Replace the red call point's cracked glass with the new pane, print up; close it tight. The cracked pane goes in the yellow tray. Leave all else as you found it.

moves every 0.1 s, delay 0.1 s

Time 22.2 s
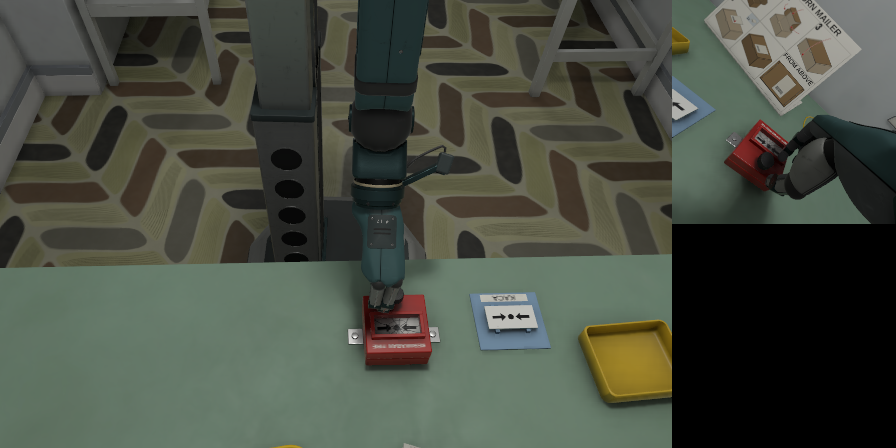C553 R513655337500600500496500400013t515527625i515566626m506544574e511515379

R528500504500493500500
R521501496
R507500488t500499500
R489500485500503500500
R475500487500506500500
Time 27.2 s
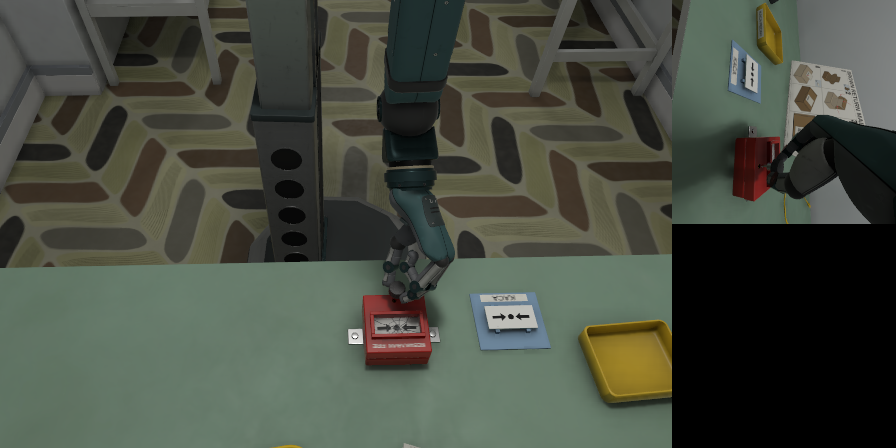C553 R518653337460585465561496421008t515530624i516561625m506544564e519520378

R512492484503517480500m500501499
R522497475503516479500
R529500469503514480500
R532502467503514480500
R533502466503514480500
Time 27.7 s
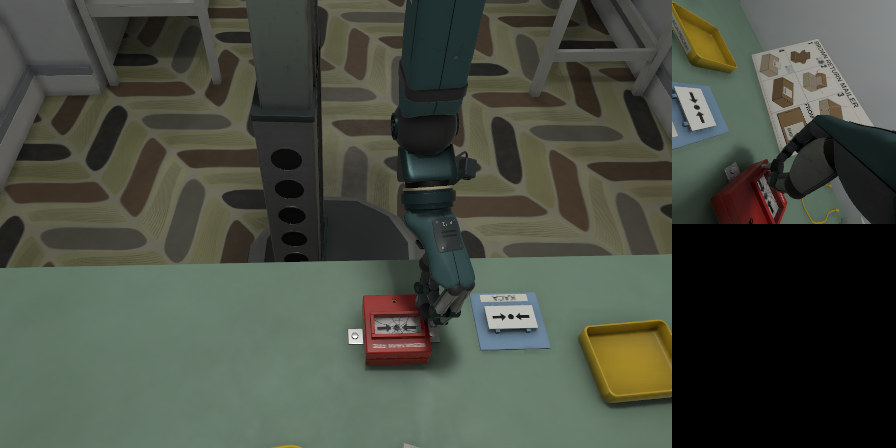C553 R528651326484596477532483407008t515530624i516561625m506545563e522517379

R532503466504514480500
R532503467504515479500
R530505469504516479500
R524511475504518479500
R514519484504520478500
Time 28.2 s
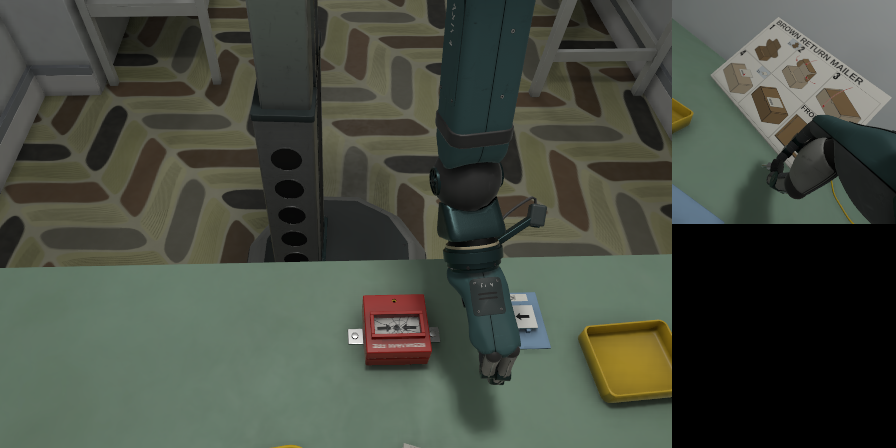C553 R545654308516597484499484401008t515530624i516561625m506545563e528525378

R506525493504521478500
R500528498504521479500
R498525500504518482500
R497519501503512488500
R498512501501507494500
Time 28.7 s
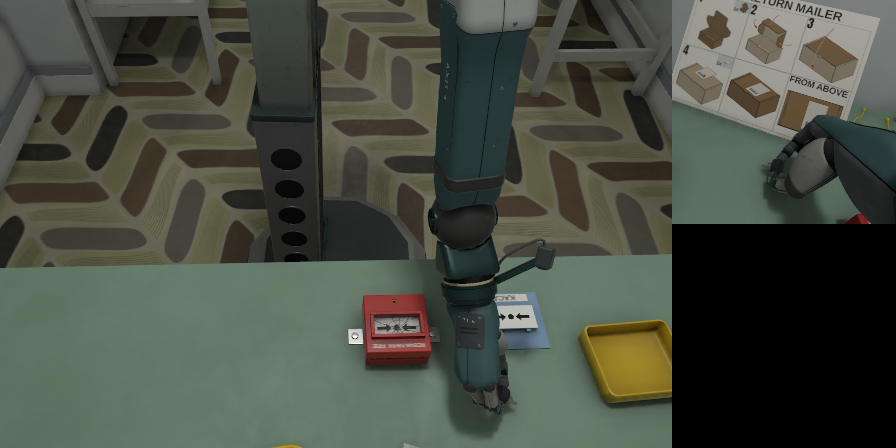C553 R549666305544588480462498408008t515530624i516561625m506545563e528540378

R498508500
R499505500
R499503500500500500500
hold
hold
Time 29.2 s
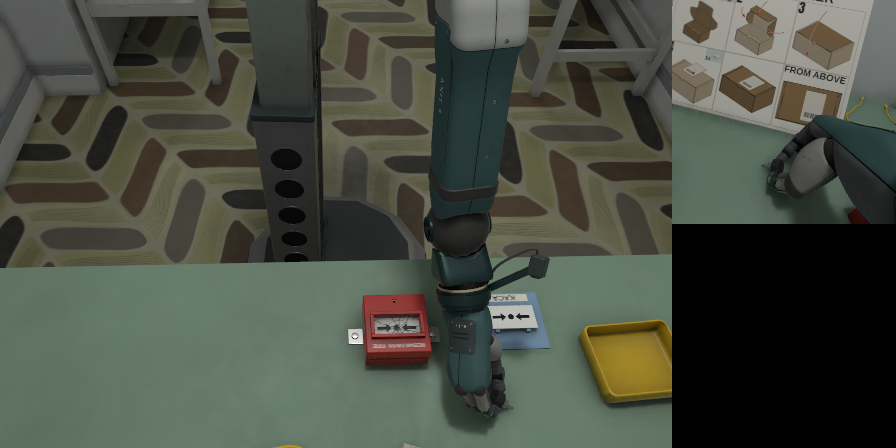C553 R548669305546586479458500409008t515530624i516561625m506545563e528545378

hold
Rt501505499i500495499
Rt501500500i500499500
Rt500498500i500502500
Rt499496500i500504500
Rt499489500i500512500m500500502
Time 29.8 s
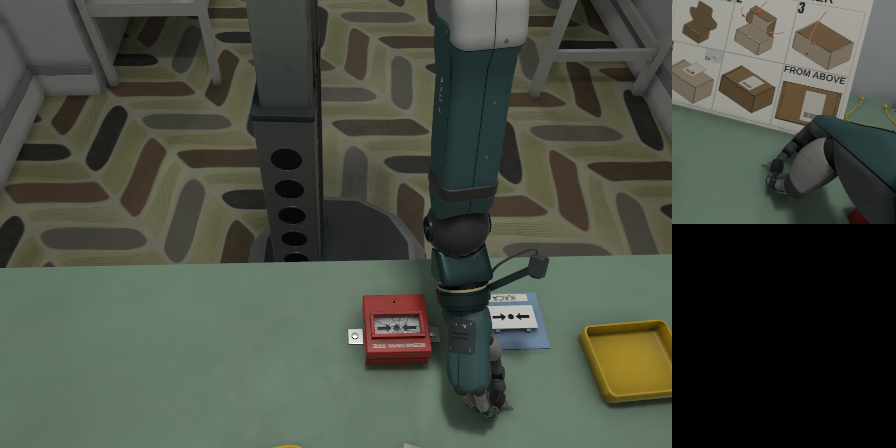C553 R548669305546586479458500409011t516528624i516563626m506545563e528545378

Rt500488500i500513500m500501504
Rt500492500m500498508
Rt500497500m500498508
Rm500499506
Ri499500500m500500503
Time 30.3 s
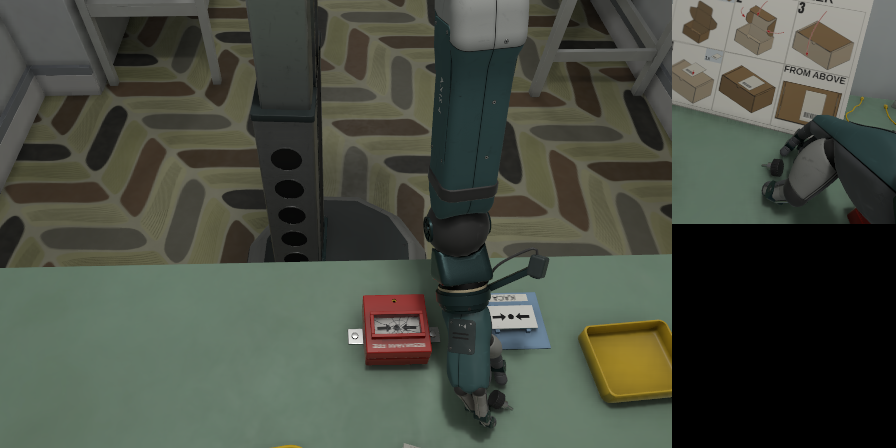C553 R548669305546586479458500409028t515517624i516577626m506543572e528545378

Rm500500502
hold
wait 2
R500494500
R500485500
R500475501499496504500
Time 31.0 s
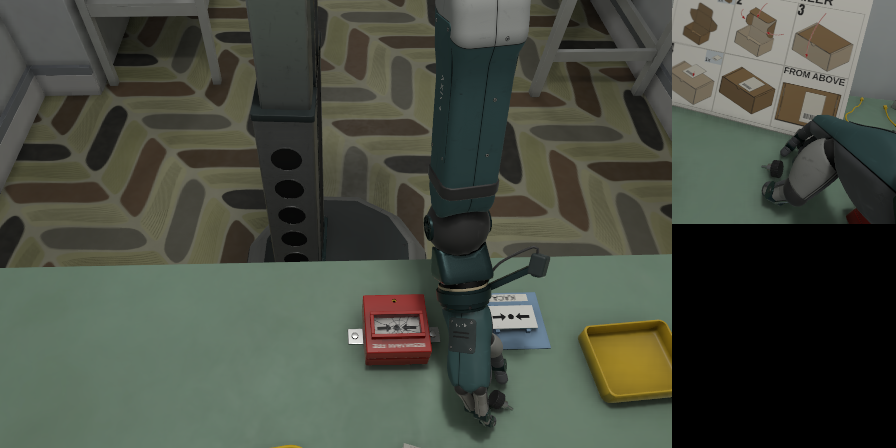C553 R548667305546586478458500409028t515517624i515577626m506543574e528544378

R499468502496490510500
R493468508495486515500
R483475518494486517500
R474484527495488517500
R468494533496491515500
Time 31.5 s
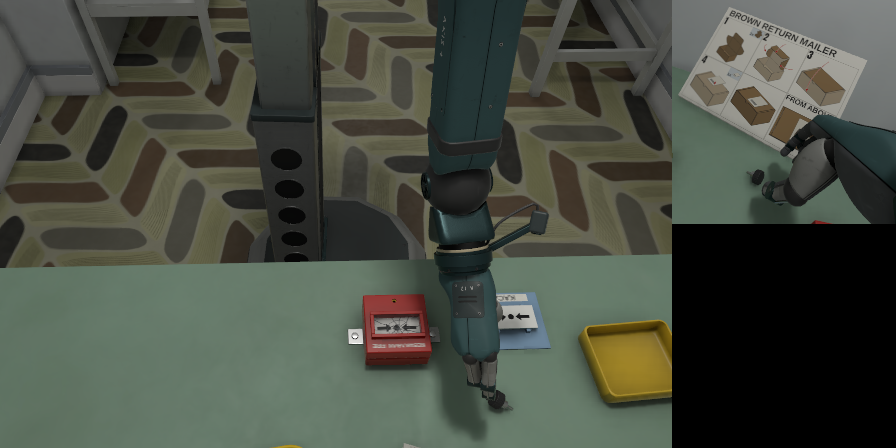C553 R543654310530593479478486404028t515517624i515577626m506543574e527528378

R466500535496493513500
R465502535497494513500
R464502534497495513500
R465502534497495513500
R472507528498496512500
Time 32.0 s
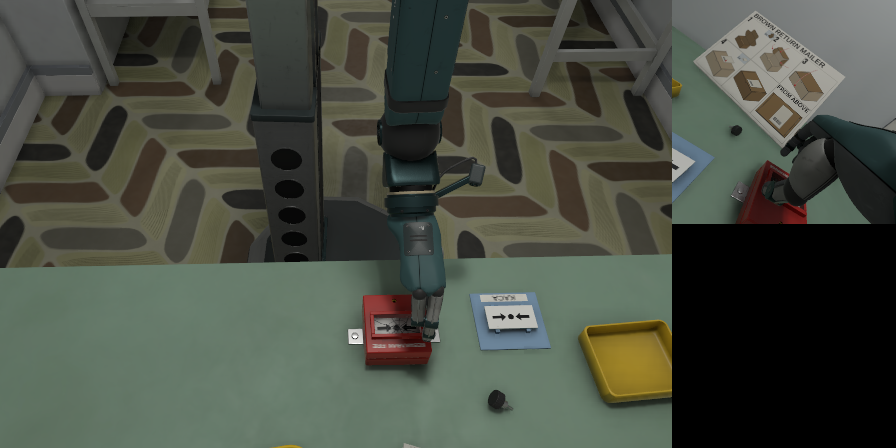C553 R524653329509597476494476403028t515517624i515577626m506543574e518522378

R482515517499496509500
R491519508499497506500
R497517503500498503500
R499511500
hold
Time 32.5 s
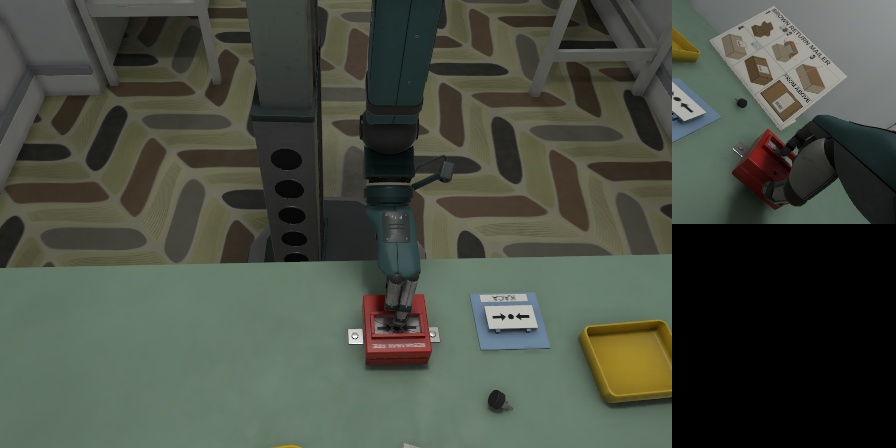C553 R517660335498597475502475403028t515517624i515577626m506543574e514528377

hold
hold
Rt500505500i500494500
hold
Ri500494500
Rt500504500i500494500
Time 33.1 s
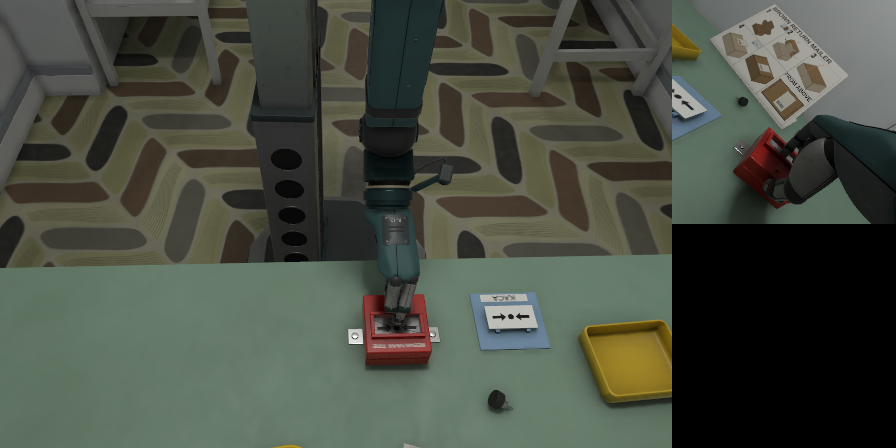C553 R517661335498597475502475403021t515521624i515571626m507543574e514529377

Rt500500501i500499500
Rt500503500i501496499
Rt500507499i501492498m500500497
Rt501510497i502489497
Rt501510498i501490498m500500497
Rt501511498i501489498m500500497
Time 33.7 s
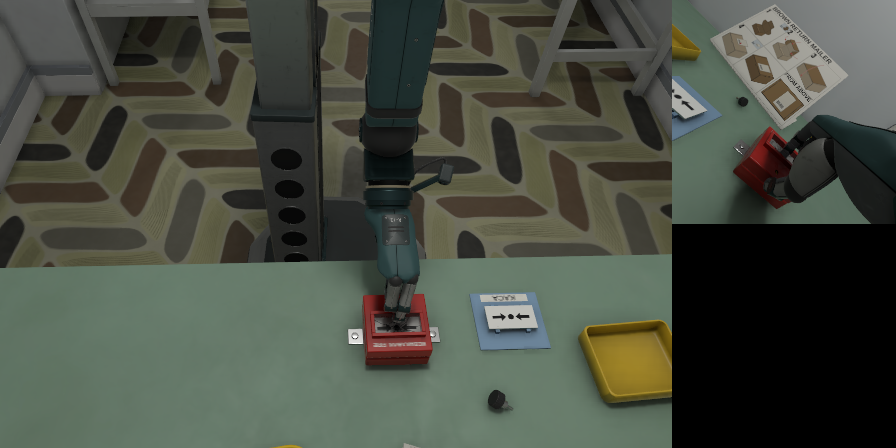C553 R517661335498597475502475403019t515522624i516569625m507543572e514529377

Rm500500497
Rm500500497
Rm500500497
R500496500
R500490500m500500497
R496482500500501500500
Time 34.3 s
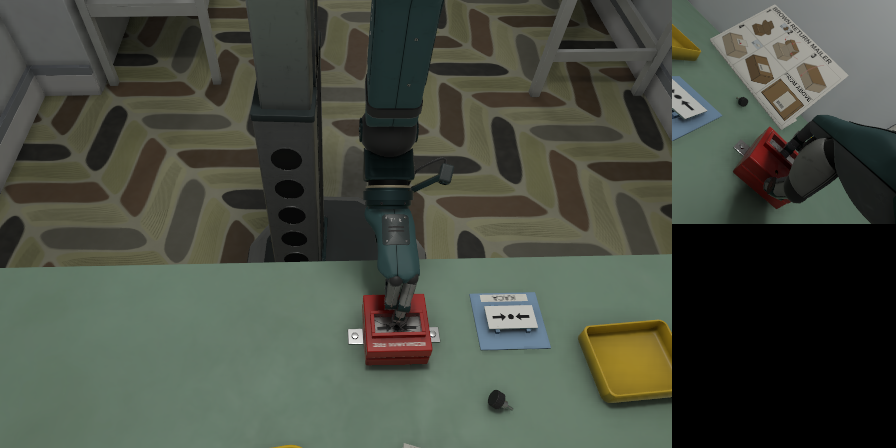C553 R517660335498597475502475403019t515522624i515569625m507543567e514528377

R489476500500502500500
R476479500500505500500m500501498
R461490500500509500500
R451499500500511500500
R447501500500512500500
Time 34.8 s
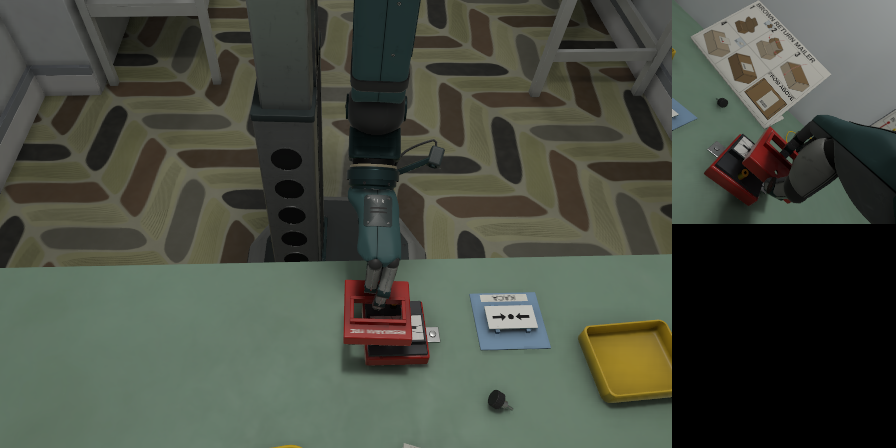C553 R508652335496597475495475403019t515522624i515568625m507544563e508520378

R453509500500510500500
R464523501500508500500
R478532501
R490530500500502501500
R497523500
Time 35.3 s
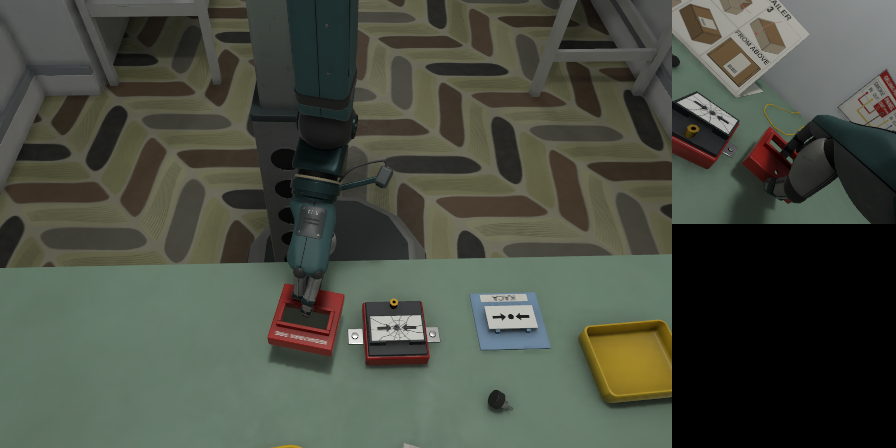C553 R488660336493597476479475405019t515522624i515568625m507544563e495528379

R499515501
R499508501
hold
hold
hold
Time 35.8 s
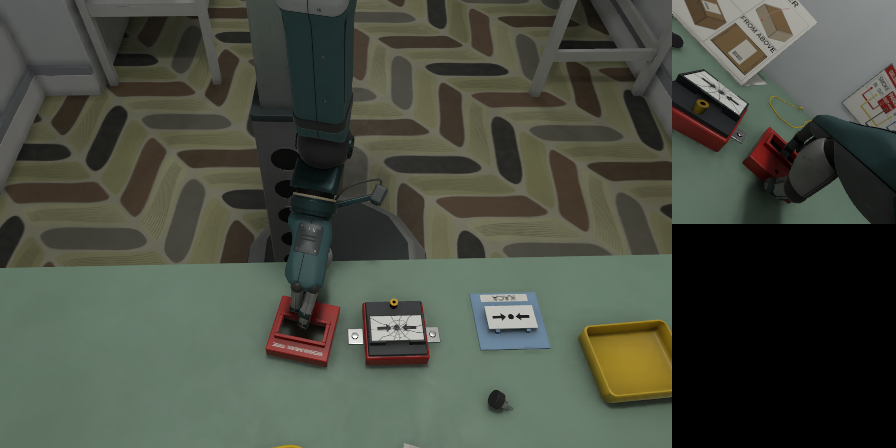C553 R487667336492597476479475406019t515522624i515569625m507544563e494535379

Rt500509498i501492498
Rt500503500i500497500
R500500500t500499500i500501500
Rt500496500i500503500
Rt500495500i500504500
hold
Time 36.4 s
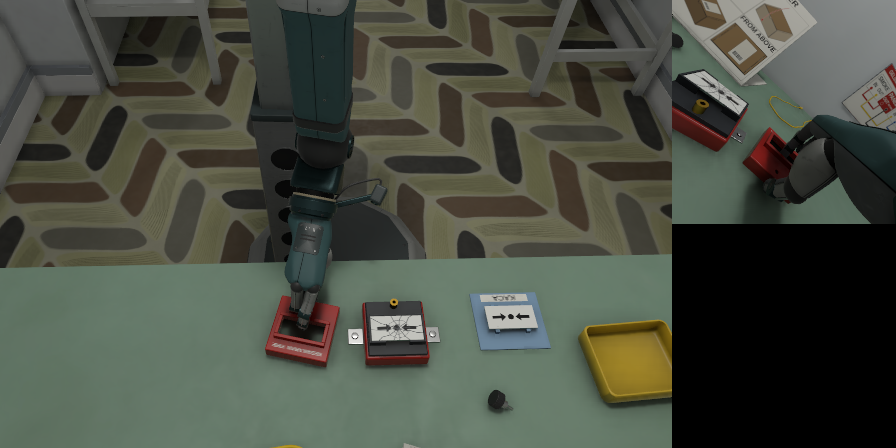C553 R487667336492597476479475405023t515520624i515571626m507544563e494535379

Rt500499500i500503500m500499503
Rm500500506
Rt500501500m500500506
Rm500500506
Rm500500505
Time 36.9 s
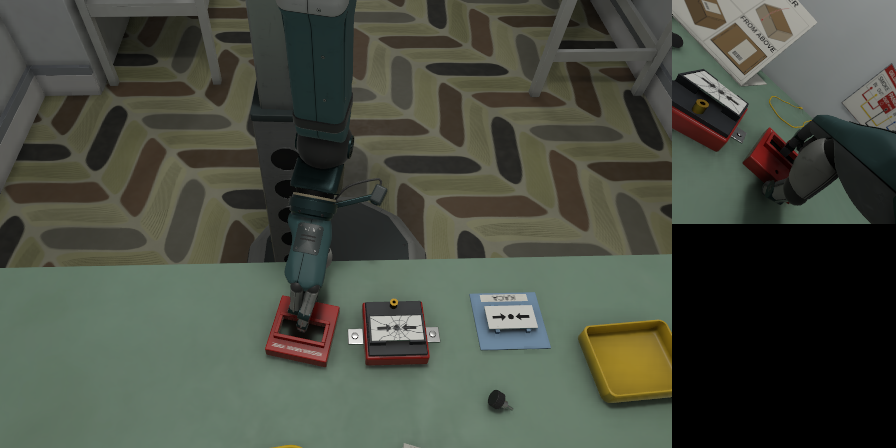C553 R487667336492597476479475406027t515518624i515575626m507544569e494535379

Rm500500504
R500498500
R500494500
R500489500
R500483500
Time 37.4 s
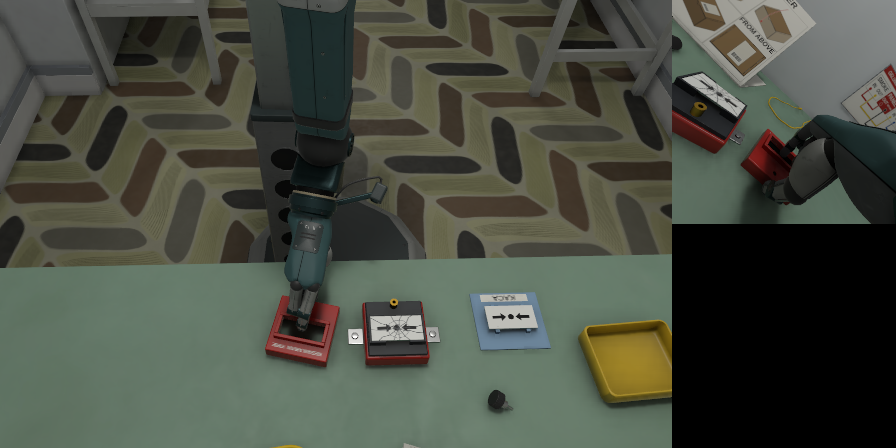C553 R487665336492597476479475406026t515518624i515575626m507544574e494534379

R502479499
R513476496503497499500
R527477491507494499500
R540486486510490499500
R549497484512488499500
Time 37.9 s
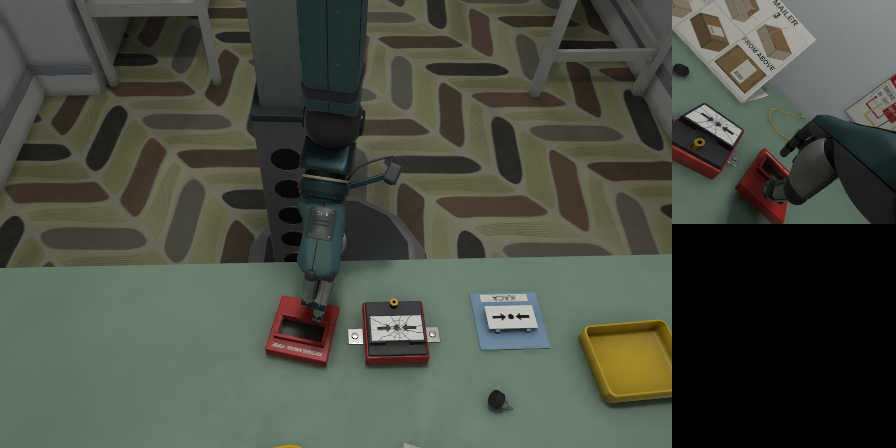C553 R494654334495598481485481403026t515518624i515575626m507544574e498522379

R551503483513488499500
R548505484512489500500
R532512490508493500500
R516517496504497500500
R505516499
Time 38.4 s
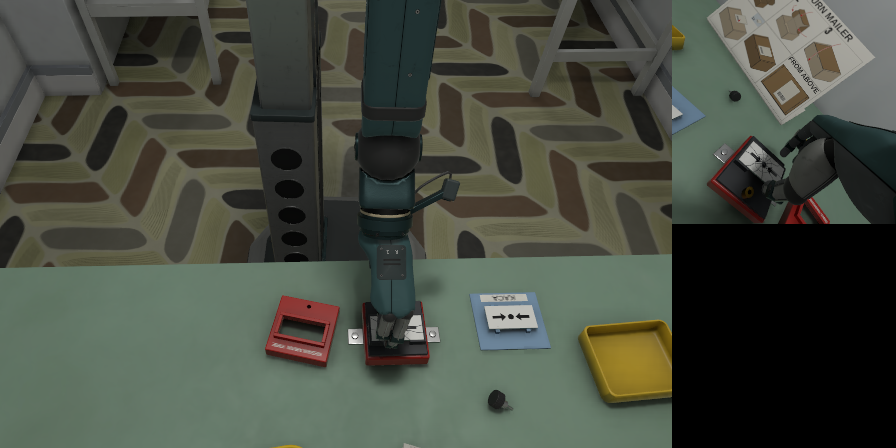C553 R515658327497600499502499400026t515518624i515575626m507544574e512520378

R502512500
R501506500
hold
hold
Ri501501500
hold
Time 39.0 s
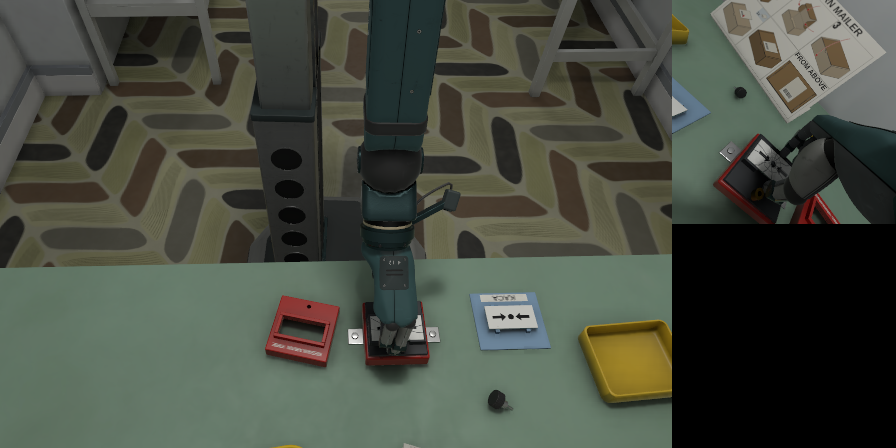C553 R515662326497600499502500400026t515518624i515575625m507544574e513524377

hold
Rt500505500i500495500
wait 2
Rt501500500i500494500
hold
Ri500494500
Rt500501500i500493500
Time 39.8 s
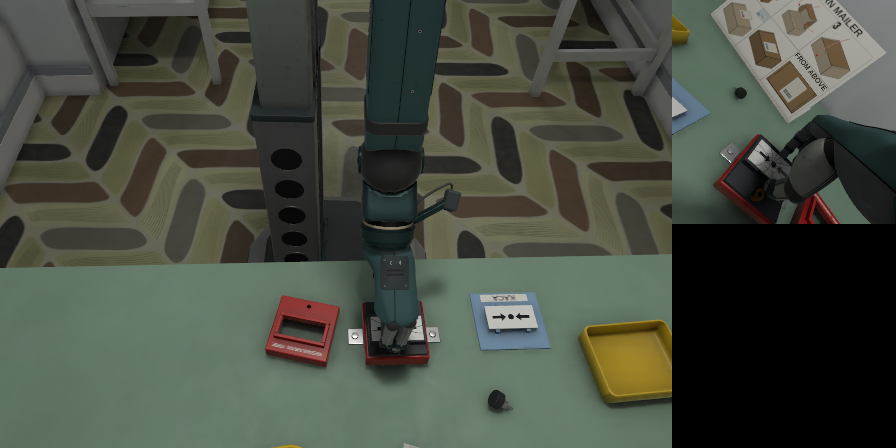C553 R515662326497600499502499400022t515520625i515570626m507544574e513524377

Ri500493500
Rt500503500i500496499
R499503502t501508499i502493498m500500499
Rt501512498i502489497m500500497
Rt501513498i502488497
Rm500500497
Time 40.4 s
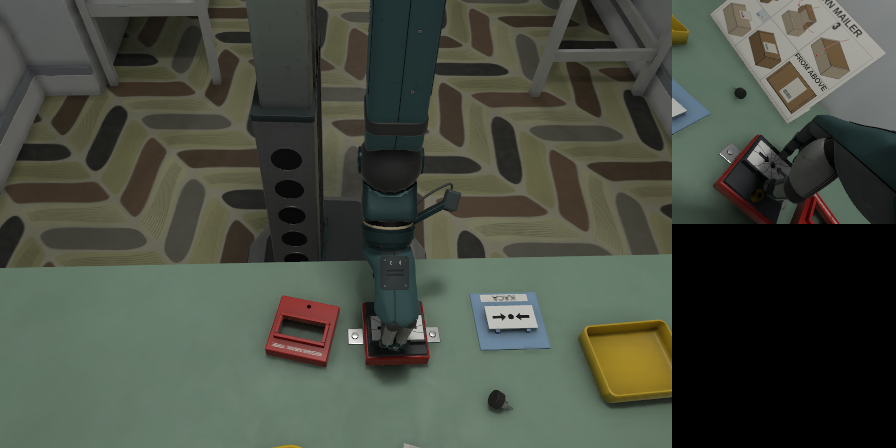C553 R515662326497600499502499400020t515520625i515567626m507544573e513524377

Ri502488497m500500497
Rm500500497
hold
Rm500500497
R500500501
R500497501
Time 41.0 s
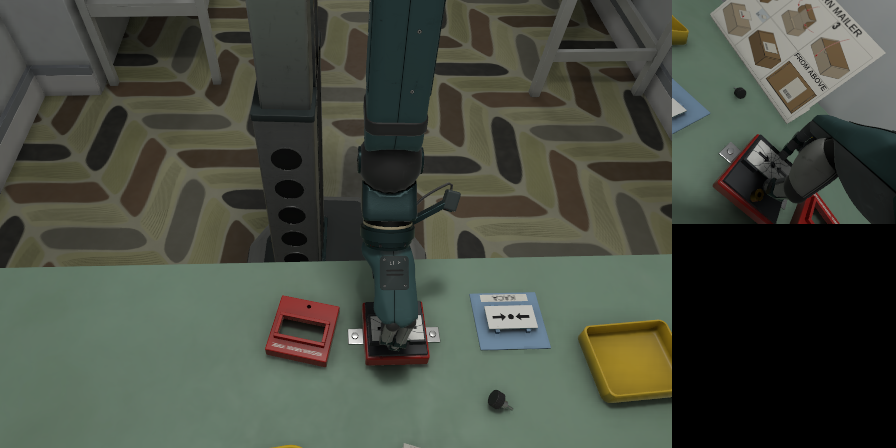C553 R515662326497600499502499400020t515521625i516567626m507544567e513524377

R500489501m500500497
R500480501
R507473500500499500500
R519468498500497500500
R533473497500494500500
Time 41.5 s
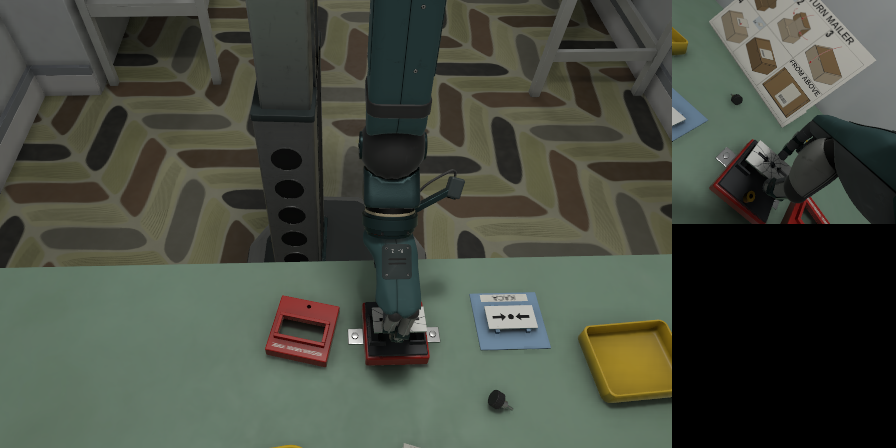C553 R516655326497600499503499400020t515521625i516567626m507544563e514517378

R545485496501491500500
R552495496501490500500
R555499496500490499500
R555500496500491499500
R555500496500491499500
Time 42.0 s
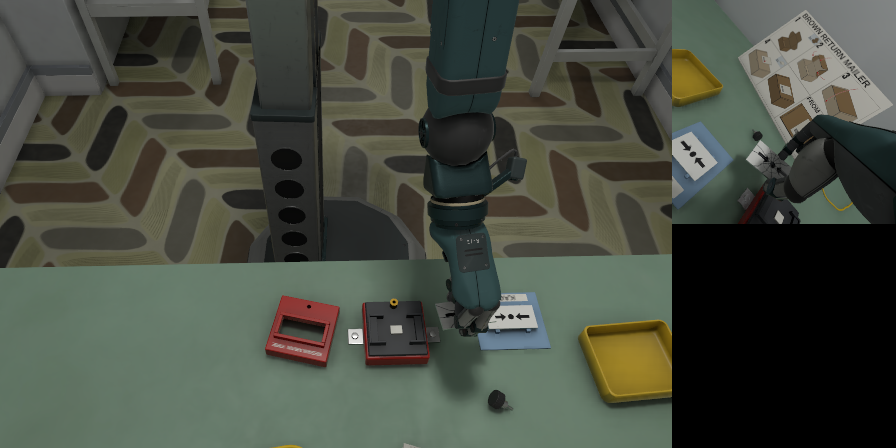C553 R539647324498600499518500402020t515521625i516567626m507544563e527511381

R556500497500491499500
R556500497500491499500
R556500497500491500500
R556499496500491500500
R556500497500492499500
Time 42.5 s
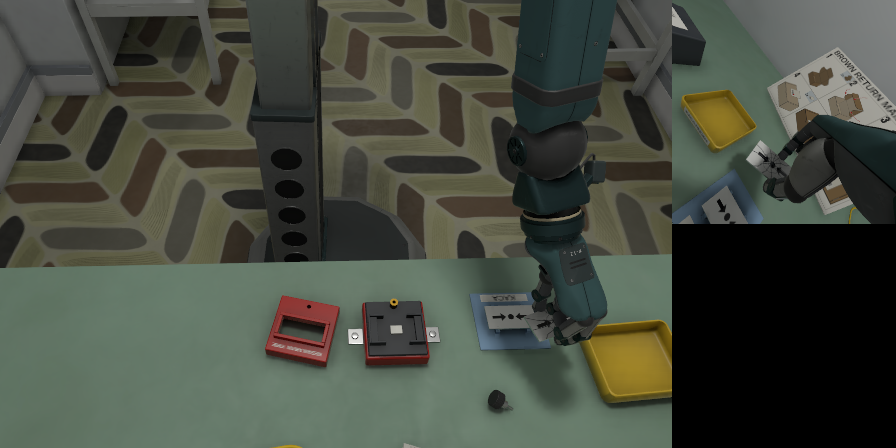C553 R567647321499600500534500406020t515521625i516567626m507544563e541515383

R555500497500493499500
R551506497500493499500t502512498i501488497m500501499
R544516497500494499500
R531523499500496500500
R516523500
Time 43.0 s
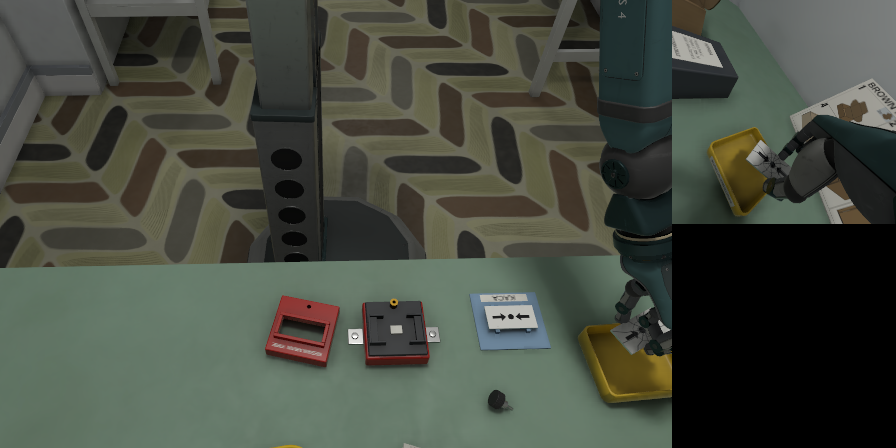C553 R593650318500600500546500411020t516521625i515567626m507545563e553526387

R506516500
R502508501
hold
hold
R500500500500500500500
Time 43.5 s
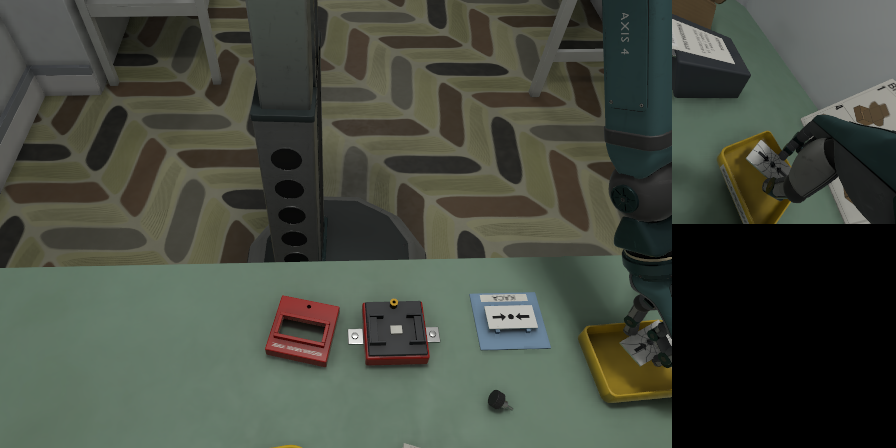C553 R598657318500600501548500412020t516521625i515567626m507545562e555534387

hold
hold
R500509495
R501518491499500500500
R500522493
R500520497
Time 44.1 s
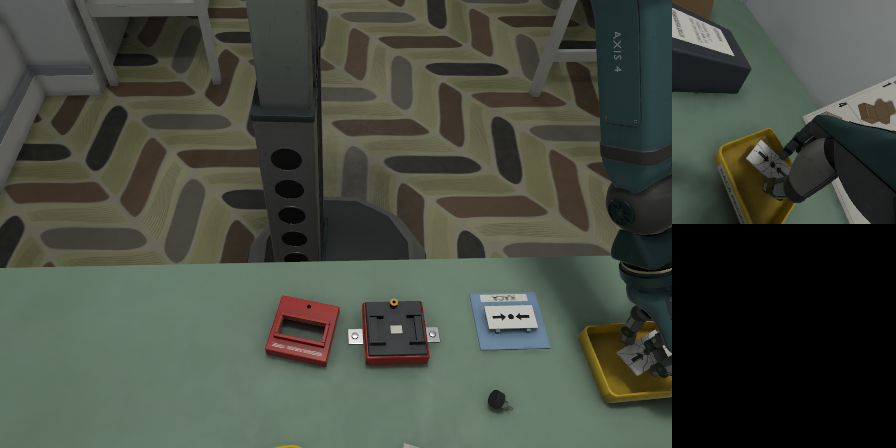C553 R598662315500600500548500412020t516521625i515567626m507545562e555539387

R500516500
R500511501
R500506500t500512498
R500502500
hold
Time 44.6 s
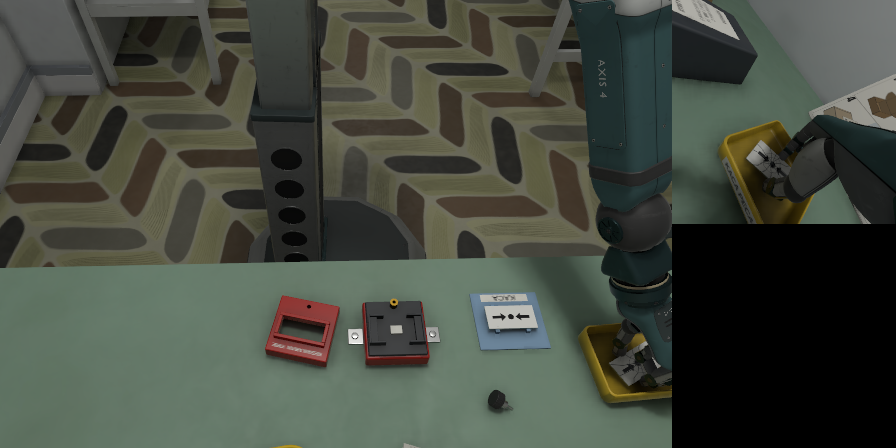C553 R598668315500600500548500412020t516521625i515566626m507545562e554548388

hold
Rt500509498i501491498
Rt500503499i500497499
Rt500499500i500501500
Rt500497500i500503500
Rt500495500i500505500
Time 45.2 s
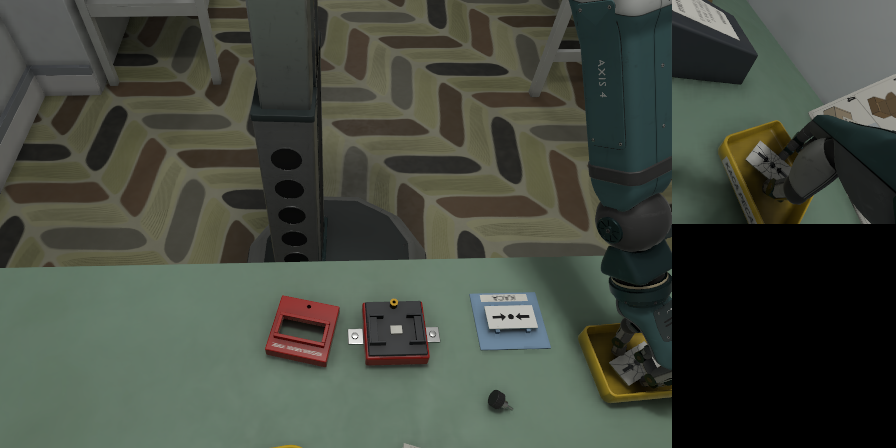C553 R598668315500600500548500412022t516519625i515567626m507545562e554547388

Rt500494500i500511500m500499505
Rt500498500m500498507
Rt500501500i500505500m500498508
Rt500503500m499500506
R500499500m499501505
